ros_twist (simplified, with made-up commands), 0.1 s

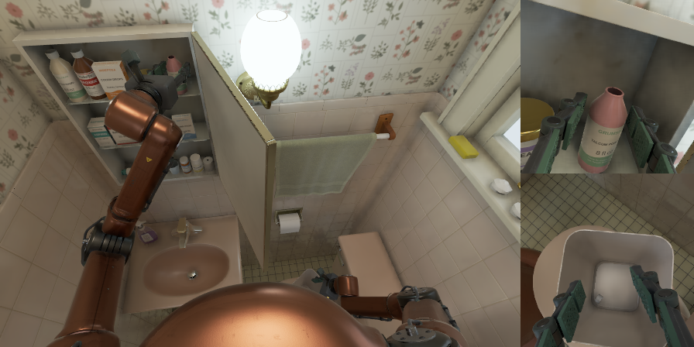R 369 -305 282, 25 32 -91, 82 -57 3, 60. L 742 141 1227, 97 -19 -17, -19 -98 0, 54. Camera 57 -10 1596, 62 -8 -78, -12 -99 0

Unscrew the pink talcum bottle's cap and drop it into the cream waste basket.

right_twist: {linear: {x: -0.028, y: 0.000, z: 0.142}, angular: {x: 0.00, y: 0.00, z: 0.00}}
right_gripper: {position: 0.060}
left_twist: {linear: {x: -0.168, y: 0.025, z: 0.033}, angular: {x: 0.00, y: 0.00, z: 0.00}}
left_gripper: {position: 0.054}
